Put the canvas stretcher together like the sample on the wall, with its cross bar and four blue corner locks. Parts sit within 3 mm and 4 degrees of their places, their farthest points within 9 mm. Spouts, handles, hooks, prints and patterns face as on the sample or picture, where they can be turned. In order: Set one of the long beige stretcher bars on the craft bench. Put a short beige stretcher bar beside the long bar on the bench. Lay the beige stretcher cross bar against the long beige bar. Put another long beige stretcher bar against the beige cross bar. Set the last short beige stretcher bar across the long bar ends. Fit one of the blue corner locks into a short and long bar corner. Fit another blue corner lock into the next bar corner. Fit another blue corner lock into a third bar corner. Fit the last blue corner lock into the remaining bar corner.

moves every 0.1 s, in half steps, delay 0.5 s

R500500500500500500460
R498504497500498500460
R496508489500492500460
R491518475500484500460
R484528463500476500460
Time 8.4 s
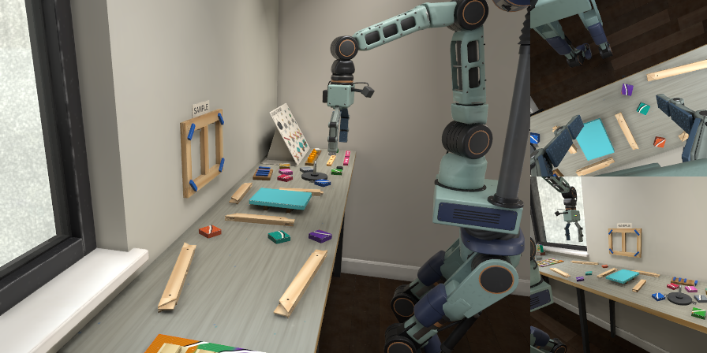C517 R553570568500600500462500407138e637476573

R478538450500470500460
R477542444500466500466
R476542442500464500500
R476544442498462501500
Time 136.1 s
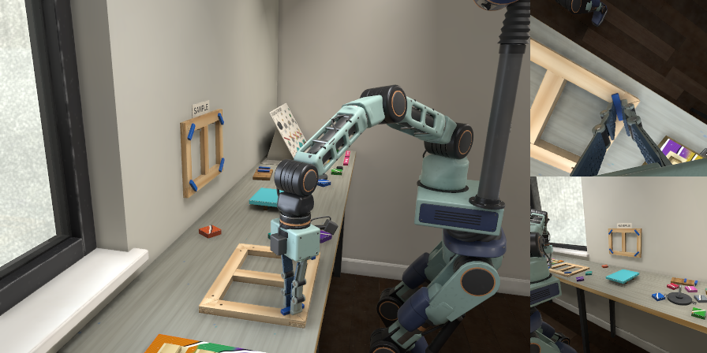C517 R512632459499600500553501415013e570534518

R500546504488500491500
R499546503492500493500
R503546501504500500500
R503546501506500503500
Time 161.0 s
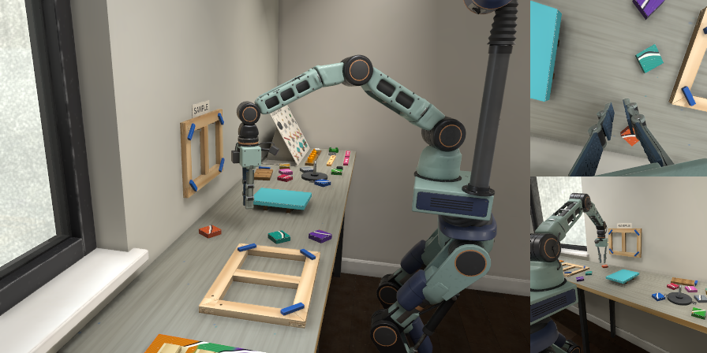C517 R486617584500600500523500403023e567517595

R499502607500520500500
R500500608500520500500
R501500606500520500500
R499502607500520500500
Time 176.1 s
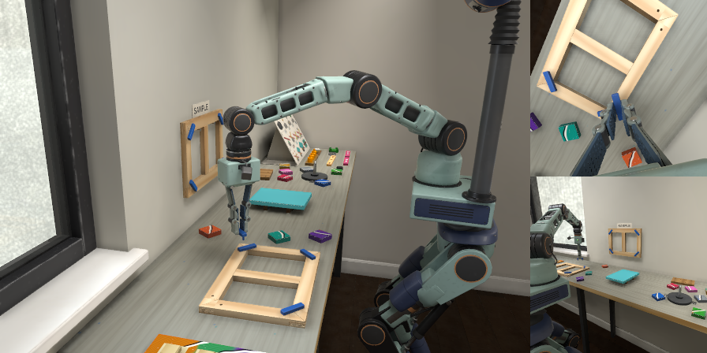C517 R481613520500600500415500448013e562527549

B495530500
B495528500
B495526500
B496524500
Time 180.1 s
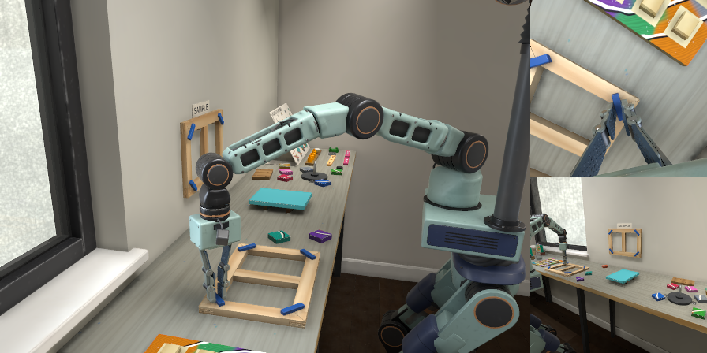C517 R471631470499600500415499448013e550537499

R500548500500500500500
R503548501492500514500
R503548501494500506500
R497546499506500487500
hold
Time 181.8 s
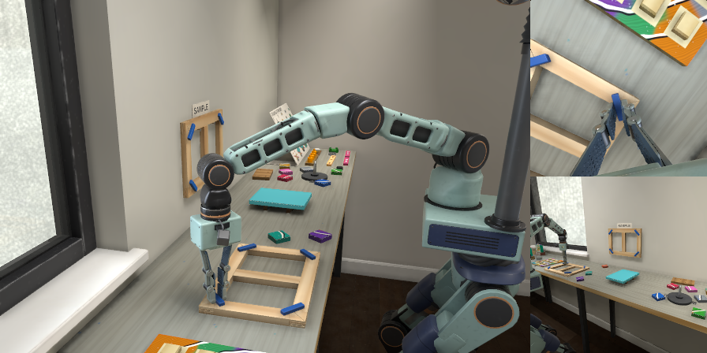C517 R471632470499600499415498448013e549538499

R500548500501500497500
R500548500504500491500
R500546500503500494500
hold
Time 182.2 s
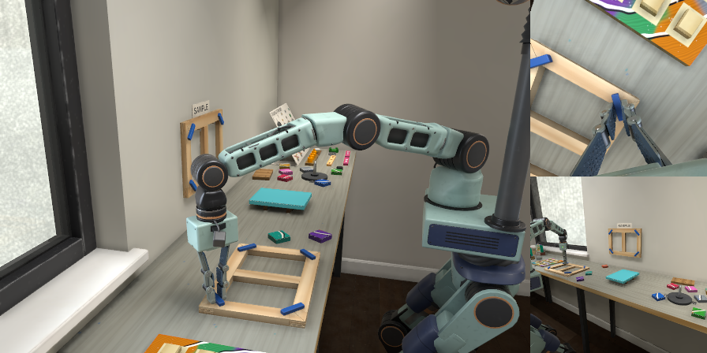C517 R471632469501600501415502448013e548542499

hold
R500518500
R500496500
R500490500
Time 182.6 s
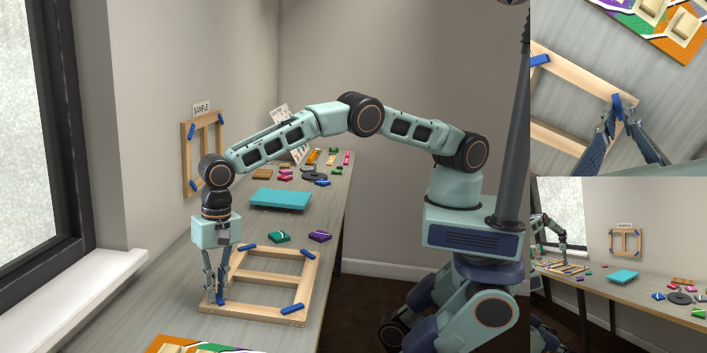C517 R471632470498600499415498448013e549537499

hold
hold
hold
R500508500
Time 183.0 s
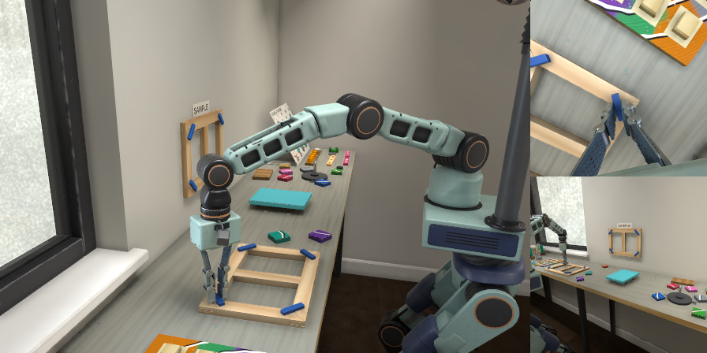C517 R471632470499600500415499448013e549538499

R501516502500500500510
R501508502
R501496502
R500486500
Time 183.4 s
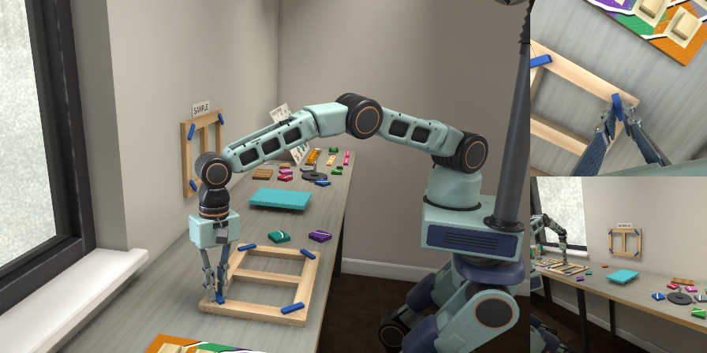C517 R471631469500600500415500448013e550537499

R500474500
R502452499
R507434500500504500537
R528428500500514500500
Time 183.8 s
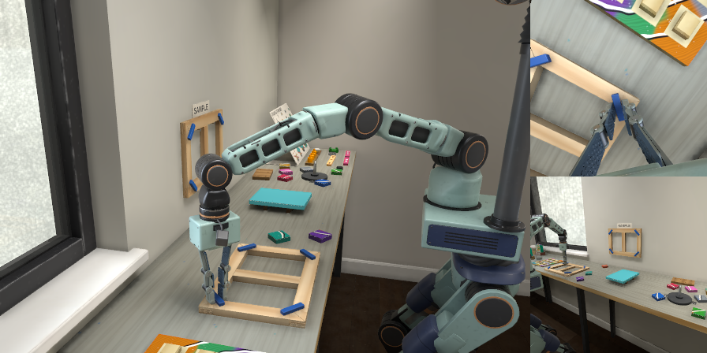C517 R471632470500600500415500448022e549538499

R550434499500524500500
R564446500502532499500
R570458501502534499500
R570466501501534497500
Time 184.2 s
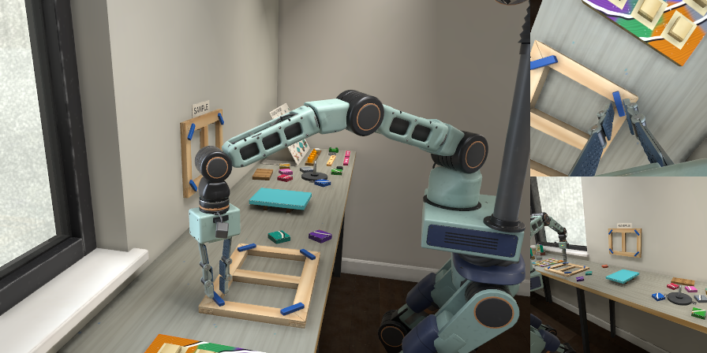C517 R471626470500600500415500448023e550535500

R572466500501534497500
R569468500502536499500
R571466499500536500500
R570466501500534500500
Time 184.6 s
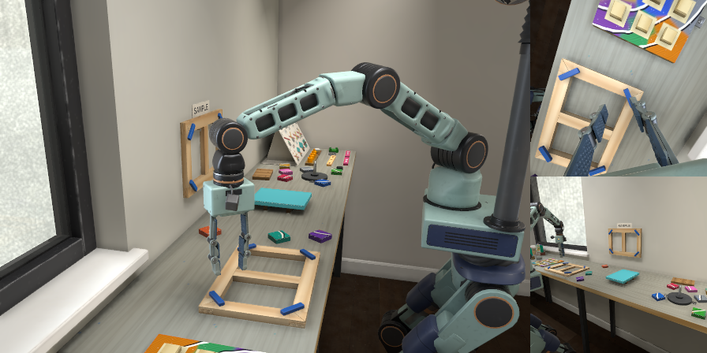C517 R482611470499600500406499466060e562514500

R570466501501534497500
R564470500501532497500
R556474500501526497500
R539482500502518499500
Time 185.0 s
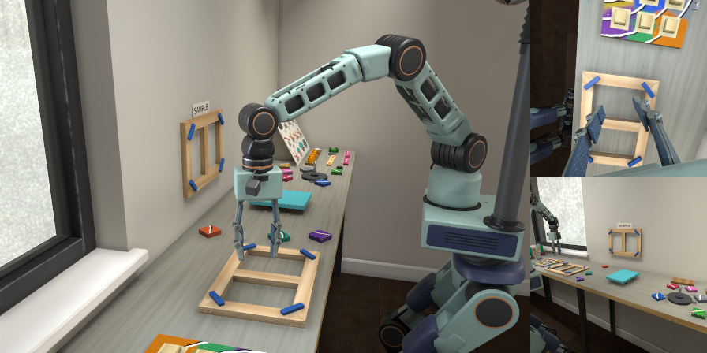C517 R495605470500600500401500488060e572504500

R523488500502512499500
R510496501
hold
hold
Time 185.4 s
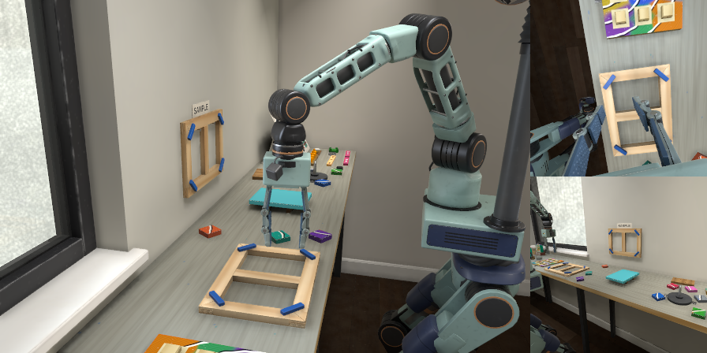C517 R512597470499600499401499516060e587491502

hold
hold
hold
hold
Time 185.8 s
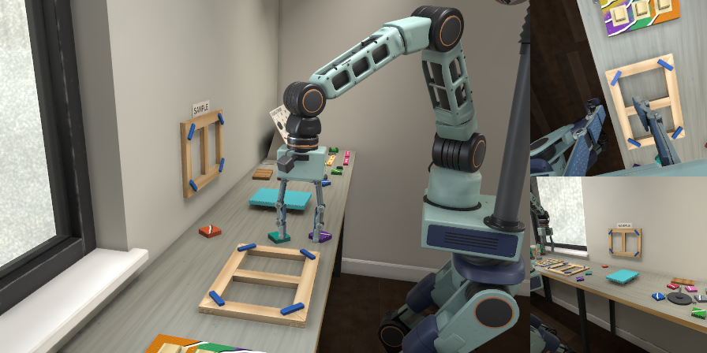C517 R516595470499600500403499524060e590490503

hold
hold
hold
hold
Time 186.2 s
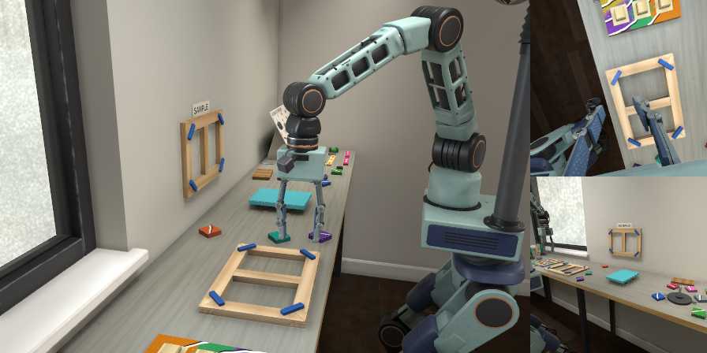C517 R516595470500600500403500523060e590490503

hold
hold
hold
hold
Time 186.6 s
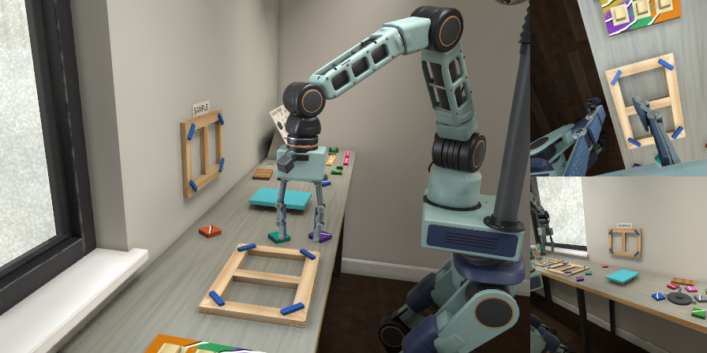C517 R516595470500600500403500523060e590490503

done
